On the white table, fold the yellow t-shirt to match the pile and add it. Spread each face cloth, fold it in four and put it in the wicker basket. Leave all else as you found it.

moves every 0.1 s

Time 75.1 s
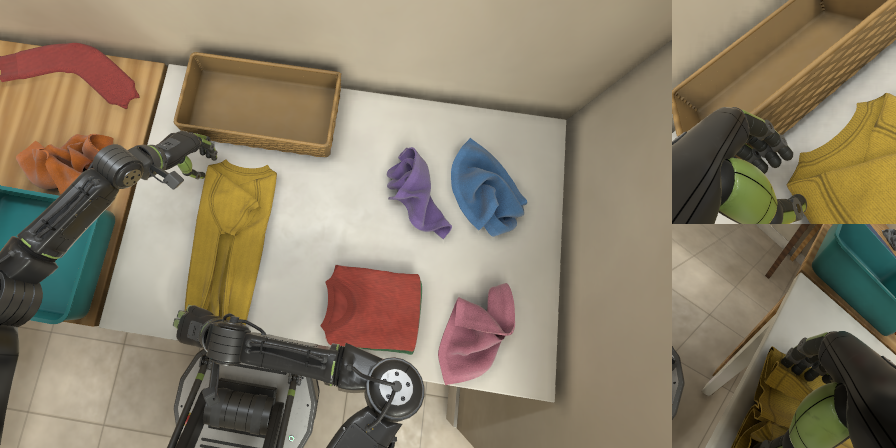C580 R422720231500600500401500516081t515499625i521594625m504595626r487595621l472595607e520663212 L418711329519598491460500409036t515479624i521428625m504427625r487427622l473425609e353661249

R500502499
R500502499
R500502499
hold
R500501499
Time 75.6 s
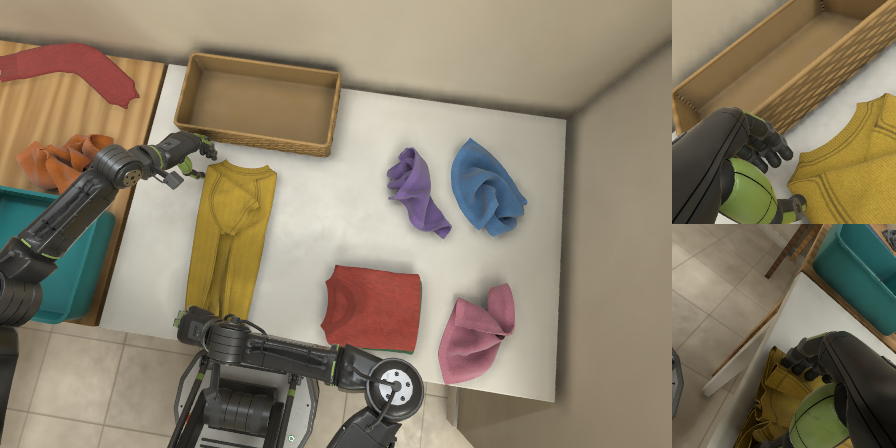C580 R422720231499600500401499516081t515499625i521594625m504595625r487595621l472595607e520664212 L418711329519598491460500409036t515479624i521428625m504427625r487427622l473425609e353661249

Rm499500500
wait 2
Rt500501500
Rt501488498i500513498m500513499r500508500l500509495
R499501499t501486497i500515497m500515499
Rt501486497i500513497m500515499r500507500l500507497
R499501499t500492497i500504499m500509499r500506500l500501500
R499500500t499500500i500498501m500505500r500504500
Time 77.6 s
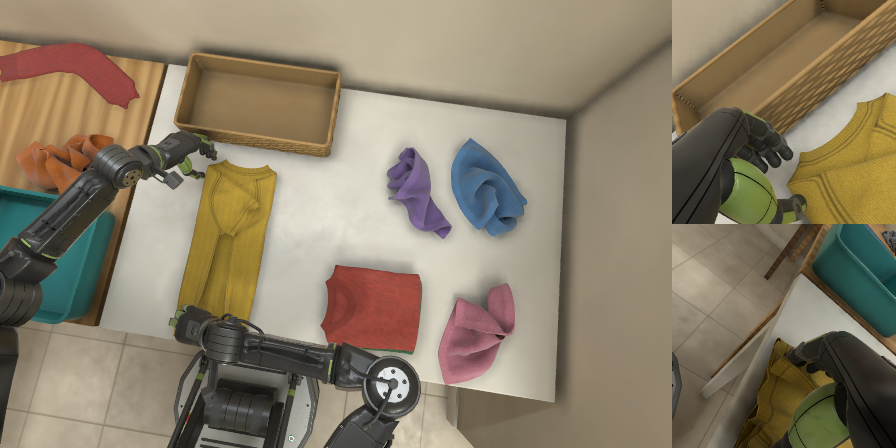C580 R420721231499600501401499516096t515488623i521603625m504608625r487607621l472603603e518665213 L418711329519598491460500409036t515479624i521428625m504427625r487427622l473425609e353661249

Ri501503499
Ri500502499m500495501
Rt500501500
hold
hold
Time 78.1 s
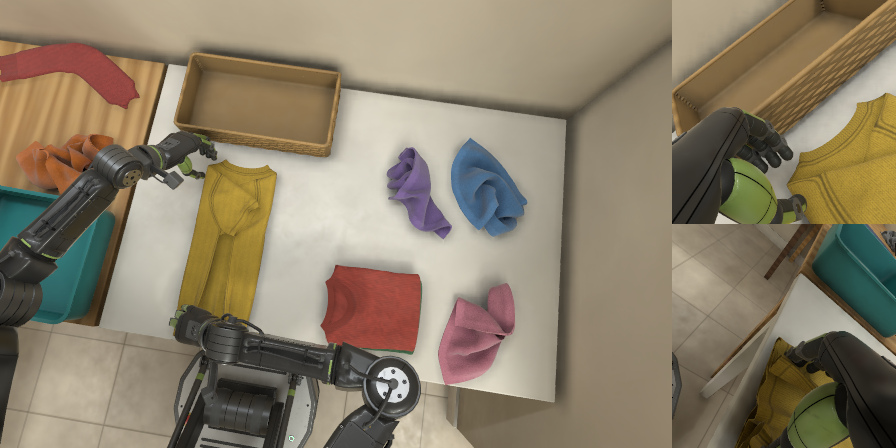C580 R420721231499600501401499516096t515488623i521605625m504607625r487607621l472604603e518665213 L418711329519598491460500409036t515479624i521428625m504427625r487427622l473425609e353661249

hold
Rt501501500m500496502
hold
Rm500495501
Rt500501500i499504498
hold
Rt500502500
hold
R501496499t500502500i501505498
R502488500m501497501
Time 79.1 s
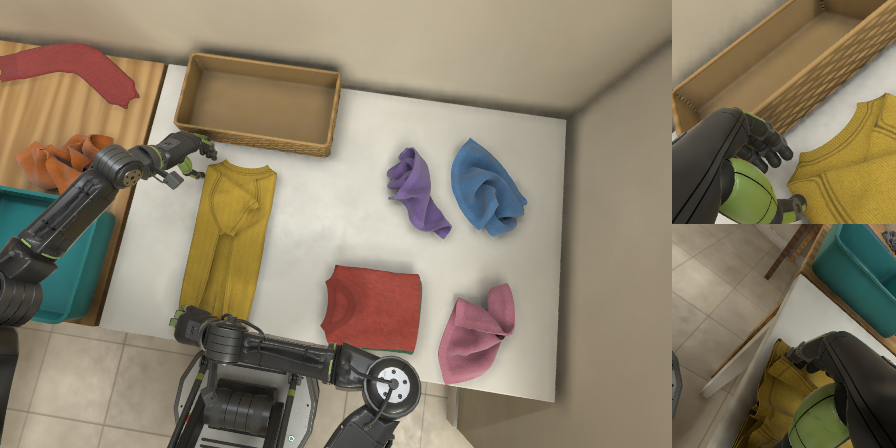C580 R420720231499600500401499516096t516492623i521605624m504603626r487607621l472604603e519664213 L418711329519598491460500409036t515479624i521428625m504427625r487427622l473425609e353661249

R501482501499501499500t500499501i501503499
R500480501t500497501i500501500m500502500
R500486500500501499500t500497500m499503499
Ri500499500
R500498499m500502499
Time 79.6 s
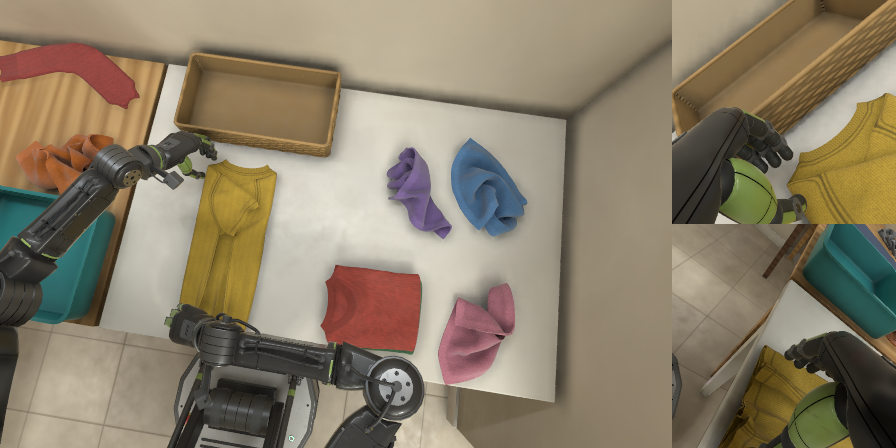C580 R421713232500600500401500517096t515488623i521606624m504605626r487607621l472604603e519660214 L418711329519598491460500409036t515479624i521428625m504427625r487427622l473425609e353661249

hold
Rt500502501i500498501m500498500r500497500l500498501
R502497501500501500500t500511501i500484501m500488500r500488500l500490505
R504495504500503500500t500512501i500484501m500487500r500488500l500490505
R507492508500505501500t500512501m500488500r500488500l500489504
R509489511499506501500i500490499m500488500r500488500l500489502
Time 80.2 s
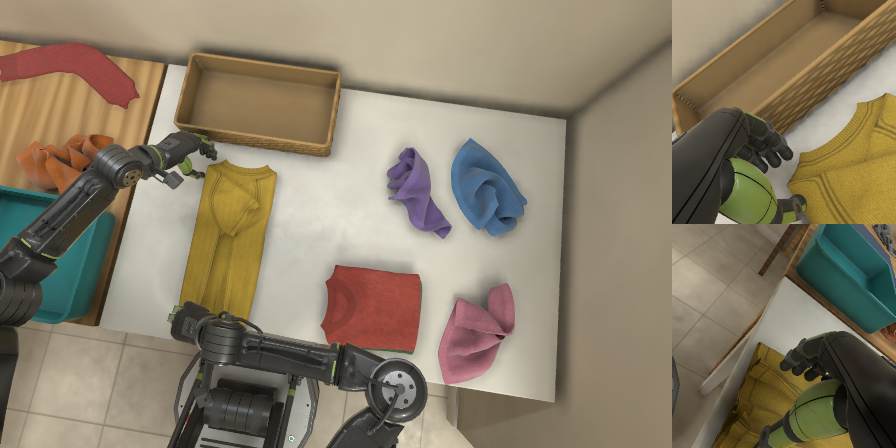C580 R422712233500600500402500520080t515498624i521590625m504594625r487595621l473594608e520659213 L418711329519598491460500409036t515479624i521428625m504427625r487427622l473425609e353661249

R512486514499508500500i500488500m500488500r500488500l500488501
R514484517499510500500t499503498i500487500m500488500r500488500l500488500
R516483521499512501500t499507499i500494500m500488500r500488500l500496500
R518483525498514501500t500509499i500495500m500495500r500495500l500496500
R518486526498514501500t500511500i500496500m500495500r500495500
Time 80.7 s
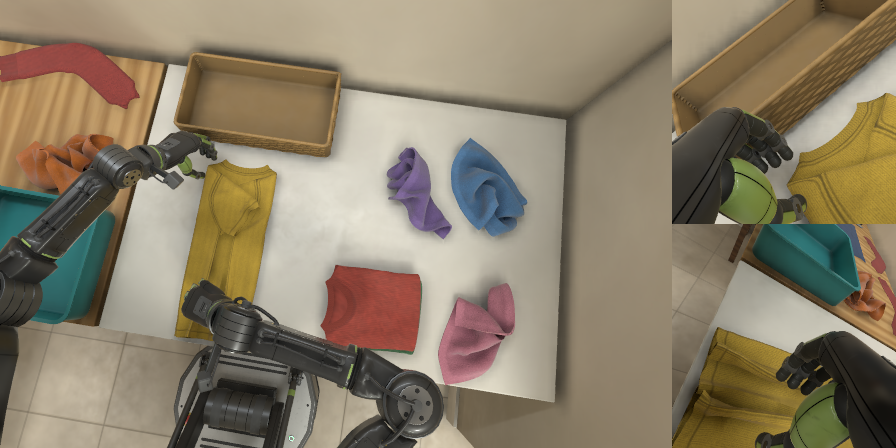C580 R430704244498600497408500540051t515510624i521575625m504575625r487576622l473578609e525655210 L418711329519598491460500409036t515479624i521428625m504427625r487427622l473425609e353661249

R517489528498514501500t500512500i500497500l500497500e503491498
R516492529498515501500t500508500i500496500m500496500
R515494530499515501500t500501500i500499500m500499500
R516496531499516501500t501508499i500496500m500498500
R516496532499516501500t500501500i500502500m500501500
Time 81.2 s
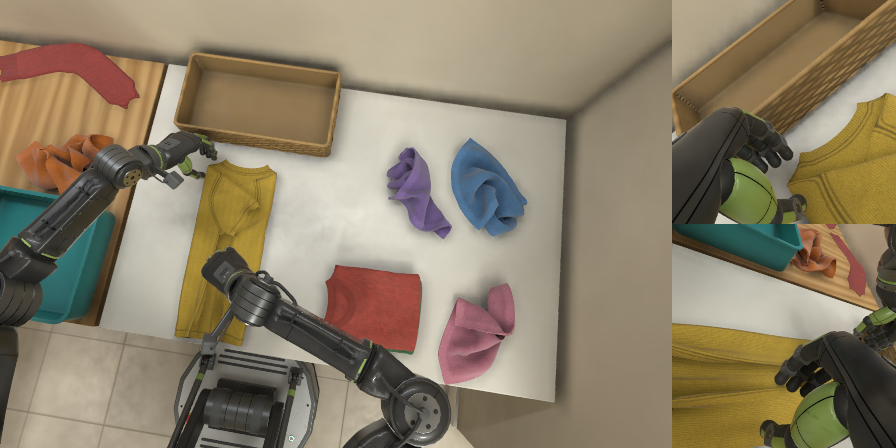C580 R439700261495600494423500564036t515521624i521570625m504572625r487573622l473575609e526652209 L418711329519598491460500409036t515479624i521428625m504427625r487427622l473425609e353661249

R515496533499516501500i500502500
R515496534499516502500m500501500
R514497534499516502500
R514498534499515502500e491498509
R512498534499515502500e490496510
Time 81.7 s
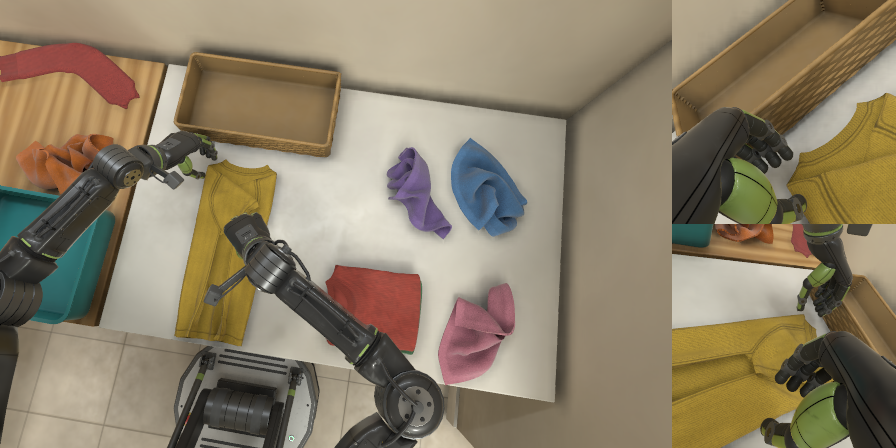C580 R447699279489599493445500583036t515521624i521572625m504573625r487573622l473575609e523652212 L418711329519598491460500409036t515479624i521428625m504427625r487427622l473425609e353661249

R510497534499515502500
R508499534499514502500
R507499535500513502500
R506503535500513502500
R506505535500513502500
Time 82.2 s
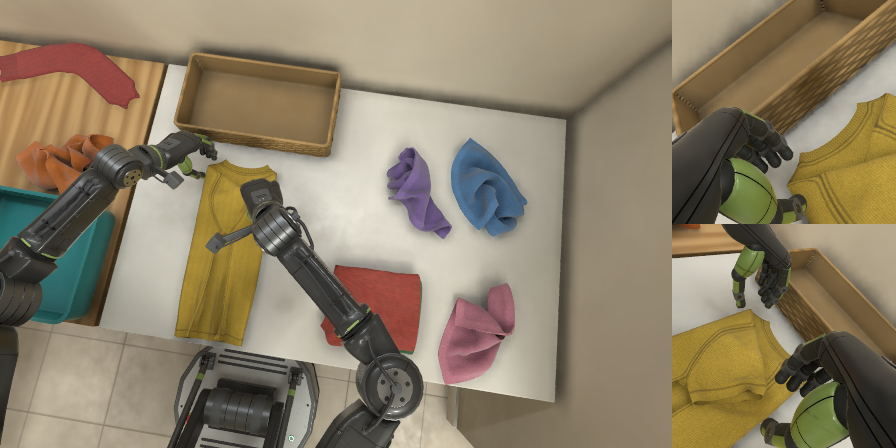C580 R451699299483598494468500595036t515521624i521572625m504573625r487573622l473575609e515652218 L418711329519598491460500409036t515479624i521428625m504427625r487427622l473425609e353661249

R506508534500512502500
R505510533500511502500
R504511529501509501500
R503511525501507500500
R502512519501505500500
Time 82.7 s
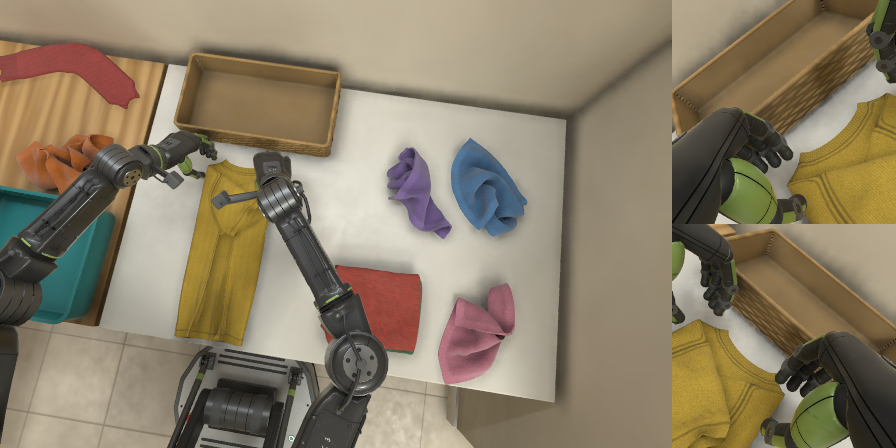C580 R453705316480598496486501599036t515521624i521572625m504573625r487573622l473575609e502655225 L418711329519598491460500409036t515479624i521428625m504427625r487427622l473425609e353661249

R501513514501503500500
R501511510501502500500
R501509507
R501505504
hold
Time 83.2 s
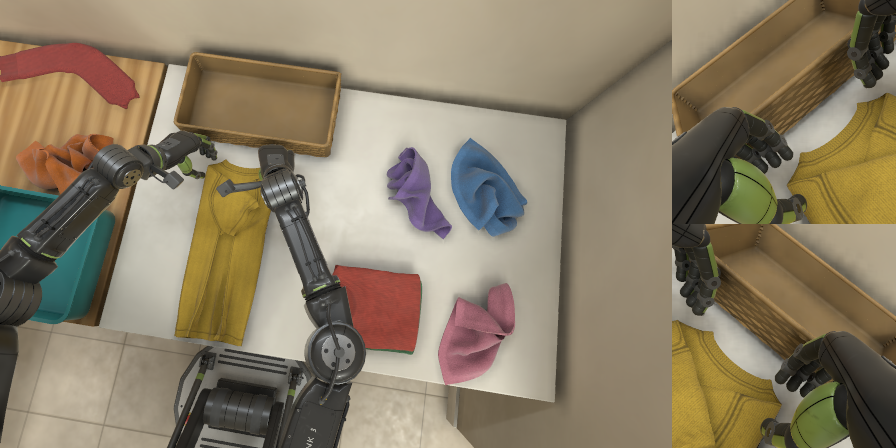C580 R454711322479598498489500599036t515521624i521572625m504573625r487573622l473575609e495658228 L418711329519598491460500409036t515479624i521428625m504427625r487427622l473425609e353661249

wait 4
R500498498
hold
hold
R500503499 L500503499
R500508500 L500507499
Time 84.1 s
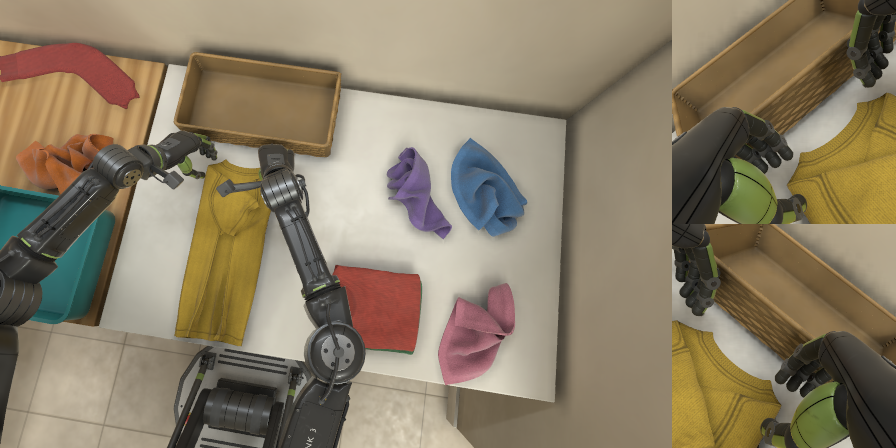C580 R454712322479598498489500599036t515521624i521572625m504573625r487573622l473575609e495658228 L418712329519598491460500409036t515479624i521428625m504427625r487427622l473425609e353661249

R500511500e493503501 L500510498
R500510500 L500509499
R500509499 L500509499
R499509499 L500508499
R500505499 L499505498
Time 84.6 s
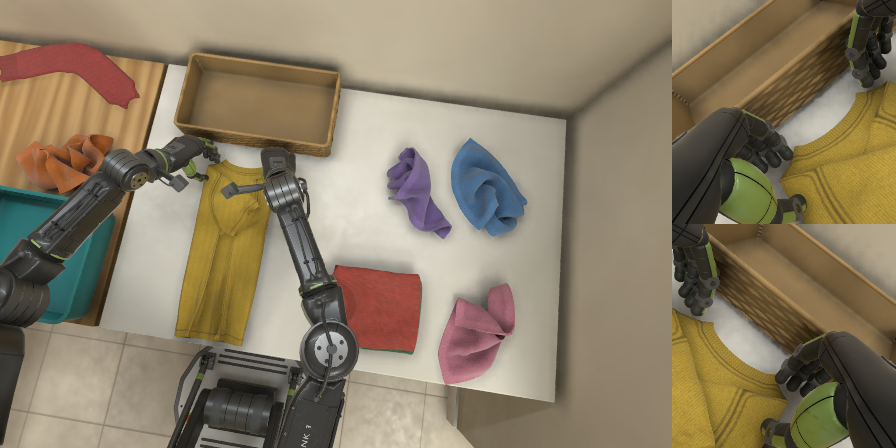C580 R454718323479598498489500599036t515521624i521572625m504573625r487573622l473575609e492661228 L418717329519598491460500409036t515479624i521428625m504427625r487427622l473425609e355664249

hold
hold
hold
R500500498 L500500499
R500503498 L500502499
R500504498 L501504498
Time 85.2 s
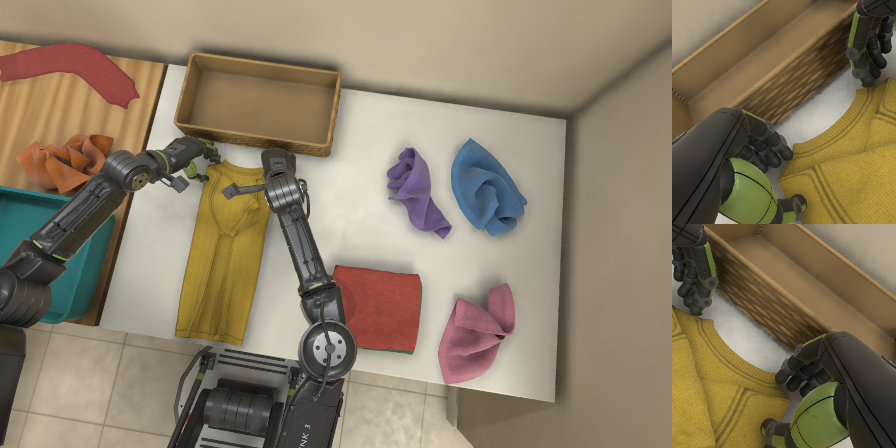C580 R453719323479598498489500599036t515521624i521572625m504573625r487573622l473575609e492661228 L417718329519598491460500409036t515479624i521428625m504427625r487427622l473425609e355664248

R499503499 L501503498
R499502499 L501502498
R499502498 L501502498
R499502498
R499503498 L500502498t501500500
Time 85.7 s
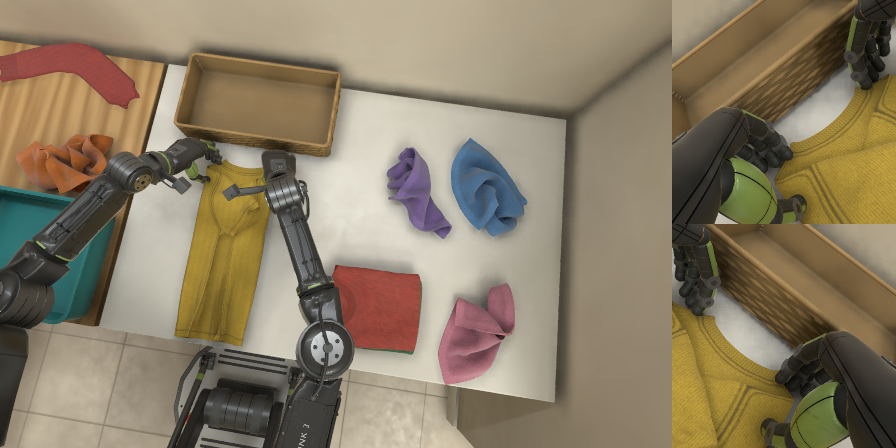C580 R453721323479598498489500599037t515521624i521572625m504573625r487573622l473575609e491662228 L418720329519598492460500409036t514479624i521428625m504427625r487427622l473425609e356665248

R499503498
hold
hold
hold
R500503498t500505500i500496500m500495500r500495500l500496500 L501502498t500496500i500504500m500505500r500505500l500506500
R500503497 L500502497
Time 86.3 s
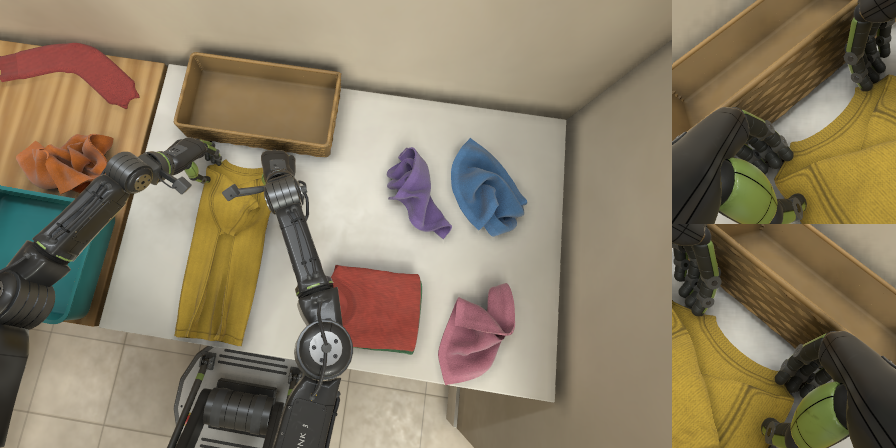C580 R453721323479598498489500599033t515523624i521570625m504570625r487570622l473573609e490662228 L418720329519598491460500409032t515477624i521430625m504430625r487430622l473428609e356665248

R500503496i500496500m500495500r500495500l500495500 L499502496i500504500m500505500r500505500l500506500
R501503496t500504500i500496500m500495500r500495500l500495500 L499502496t500496500i500504500m500505500r500505500l500505500
R500503496t500504500i500496500m500495500r500495500l500495500 L499503496i500504500m500505500r500505500l500505500
R500503496t500504500i500496500m500495500r500495500l500495500 L499503496t500497500i500504500m500505500r500505500l500505500
R501503495t500504500i500495500m500495500r500495500l500494500 L498503496t501497500i500504500m500505500r500505500l500505500
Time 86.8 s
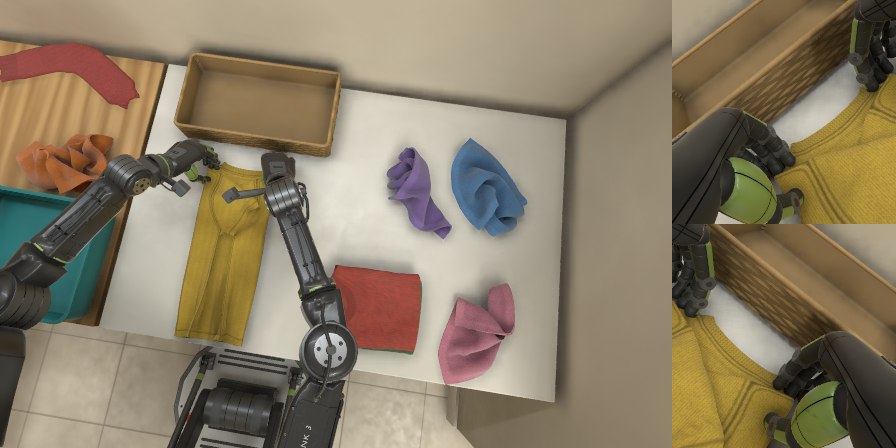C580 R453721321479598498489500599021t514528624i521564625m504563625r487563622l472565609e492663227 L417720327519598492460500409020t514472624i521436625m504438625r487438622l473436609e354665248

R501504495t500504500i500495500m500495500r500495500l500494500 L498503496t501497500i500504500m500505500r500505500l500505500
R501503496t500504500i500495500m500495500r500495500l500494500 L499503496t500497500i500504500m500505500r500505500l500505500
R500503496t500504500i500495500m500495500r500495500l500494500 L499503496t500497501i500504500m500505500r500505500l500505500
R500504495t500504500i500494500m500494500r500495500l500494500 L499503495t500497501i500504500m500505500r500505500l500505500
R501503495t500504500i500494500m500494500r500495500l500494500 L499503495t500497500i500504500m500506499r500505500l500505500
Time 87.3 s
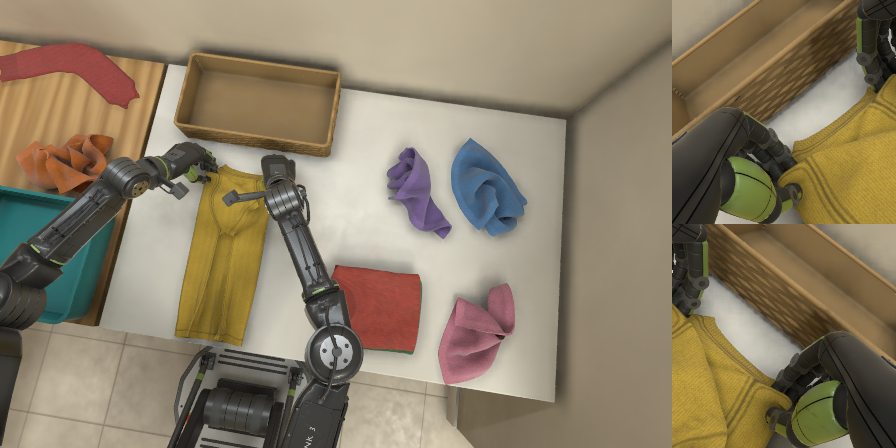C580 R453721320479598498489499599008t515533624i521557626m504555626r487555622l472555610e495663227 L417720326519598492460500409008t515467624i521442625m504445626r487446622l473444609e352666248

R501503495t500504500i500493499m500494499r500495500l500494500 L498503496t500495500i500505500m500506499r500505500l500505500
R501504496t500504500i500493499m500494499r500494500l500495500 L498504496i500505500m500506499r500505500l500505500
R500504496t500505500i500493499m500494499r500495500 L499503496t500496500i500505500m500506500r500505500l500505500
Rt500506500i500493499 Lt500495500i500506499m500506499
R501504497t501510497i499493497m500496498 L499504497t500494500i500507499
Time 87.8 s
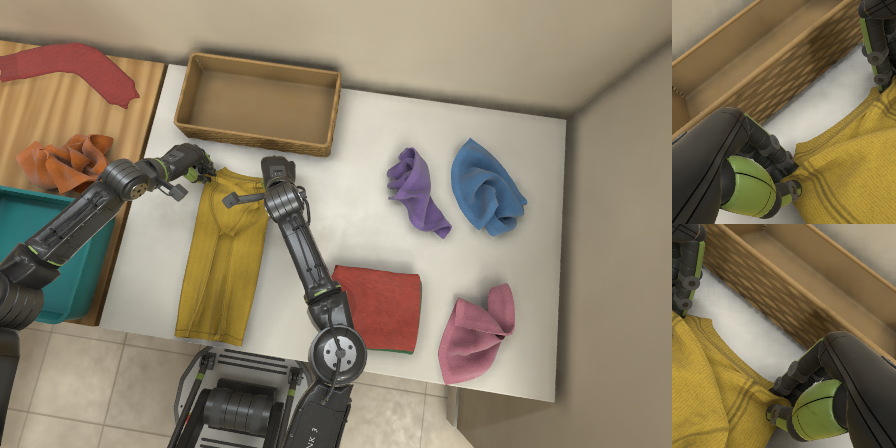C580 R453721319479598498489499599001t515536625i522551626m504551626r487548622l472549610e496663226 L417720326519598492460500409001t515464625i521448626m503449627r487453622l472451609e350666248

R501504497t503530487i498482493m501490495 Lt501490497i499506498m501505498
Rt506545473i497474486m502485491 Lt503470487i498517493m502512494
Rt507548469i498470484m502484491 Lt506455473i497527486m502517491
Lt508451467i497530483m501518489
hold
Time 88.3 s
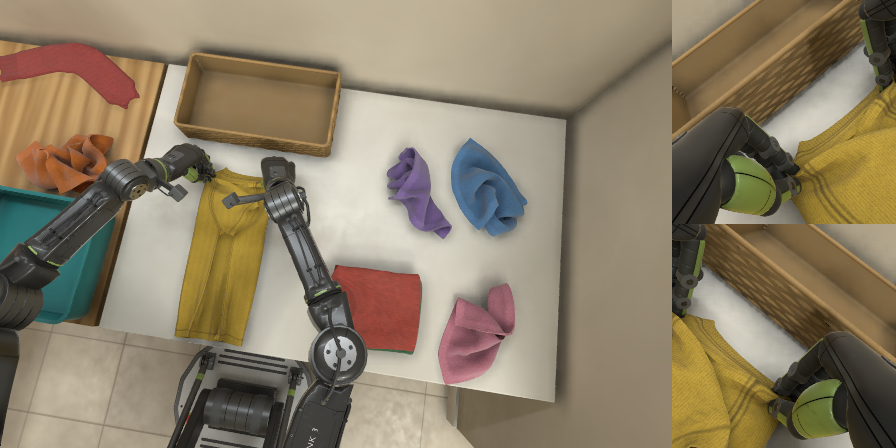C580 R453721319479598498489499599000t516541624i521552626m503549625r487547622l472549610e496663226 L417720325519598492460501409000t516462625i521448626m504450627r487453622l473451609e350666247

Lt507452468
Ri496469483
Lt507451468i496531483
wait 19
R502502498 L499503498
R501499497 L499500497
R501494496 L499495496
R500487495 L499488494500500500500
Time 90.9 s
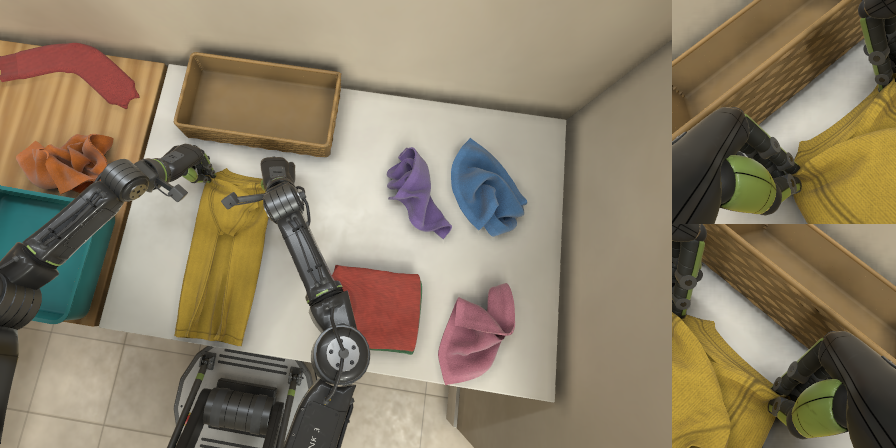C580 R453720318479598498489500599000t517542623i522552626m503549625r487547622l472549610e497662226 L416719325519598491460500409000t516461624i522448626m504450626r487453622l473451609e349666247

R499481492501500500500t505539476i496473486m502487493 L498481492501500499500t505456474i496528486m501515492
R498479489502500500500t503532482i497477489m502489494 L498478489502500499500t504463481i497524489m501513494
R499478487502501500500t502525488i497481492m501491495 L498478487502500499500t502470487i497519492m501510495
R498480485502501501500t501521491i498483493m500491496 L498480484502499499500t502473489i497517493m501508496
R497481482503502501500 L497481482502498498500t501472488m501508495
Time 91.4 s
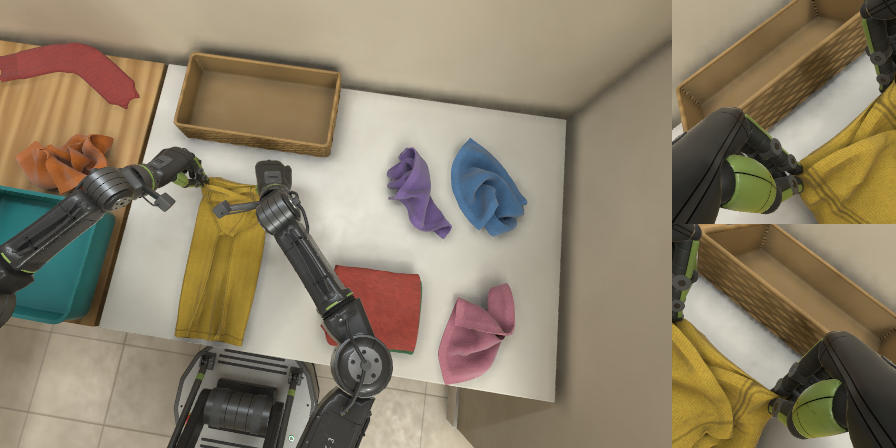C580 R452710313479598502490496599000t515541624i518553626m503548626r487547622l472549610e506658223 L415708318521598495461504408000t518462625i526450626m505452626r487453622l473451609e340662246

R497482480504502501500 L497483480503498498500i495516493
R497484479504502502500t503526488i502481492m502491495 L497484479503498497500
R497488478503502502500t504531485i502479491m502490494e517496489 L496487478503499497500
R496490477503501501500t502524490i501483493m502492496e515496490 L496489478503499498500i497516493
R496491477504501501500e514498490 L496491477503499498500e483497493
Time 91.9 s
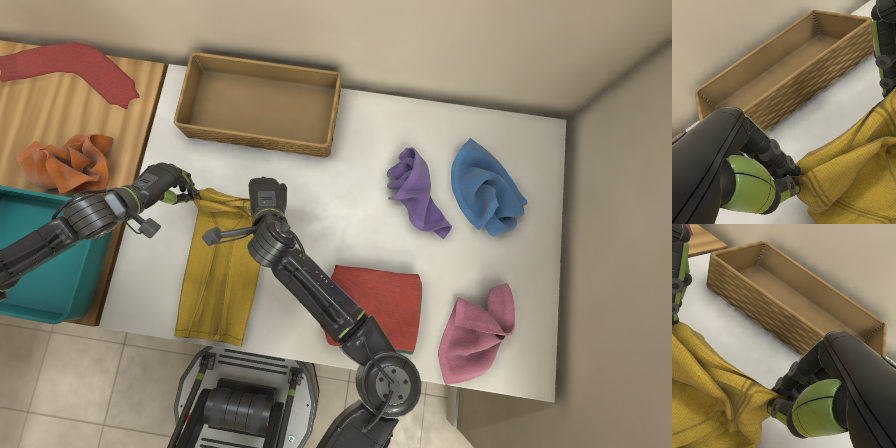C580 R450702302477597510494489599000t517541624i519553626m503547625r487547622l472549610e516656217 L414702308525597502464511407000t515462625i522449626m505450627r487453622l473451609e329662242

R496492477504501501500t501523490 L497492477503498498500
R497494477503501501500m501493496 L497493477503499498500
R497495479503501501500 L497495478502499498500
R497497483 L497497483502499498500
R498498488501501500500 L498498488
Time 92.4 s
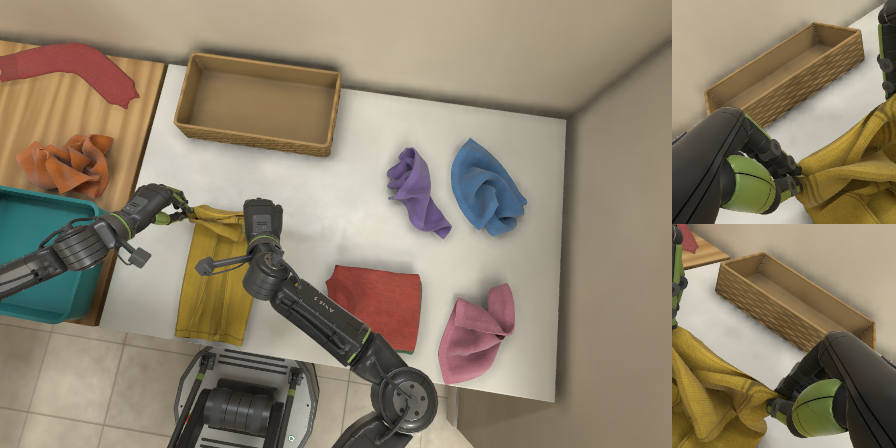C580 R449700291475596515496483598000t517541624i517553626m504547626r487547622l472549610e522657211 L412699298529596508467517407000t515462625i523450626m505450627r487453622l473451609e321662238

R499499494
R500499497500500500500
hold
hold
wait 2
B499500500
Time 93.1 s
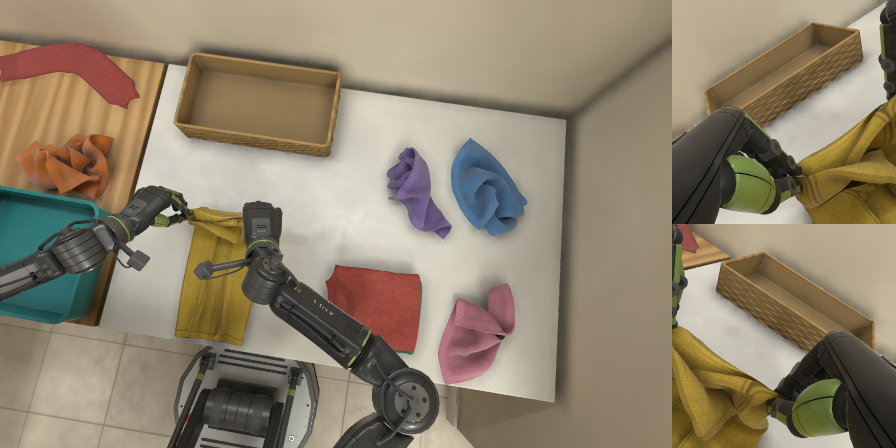C580 R449700291475596516496483598000t517541624i517553626m504547626r487547622l472549610e523657211 L412699297529596507466517407000t515462625i523450626m505450627r487453622l473451609e320662238

B491500500
R500499499 B477500500
B461500500
L499495493 B450500500
L499496494 B446500500
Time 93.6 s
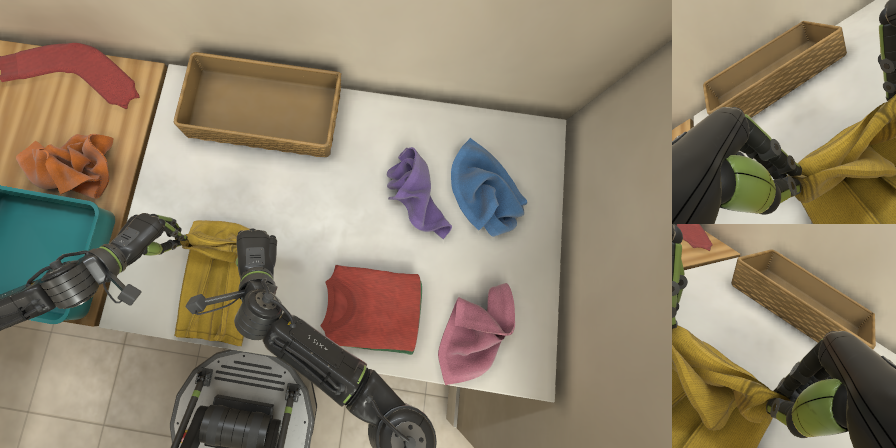C580 R446700273475596516496483598000t517541624i517553626m504547626r487547622l472549610e521657196 L409699279529595508466517407000t515462625i523450626m505450627r487453622l473451609e317662223

B449500499
B459500499
B474500500
hold
hold
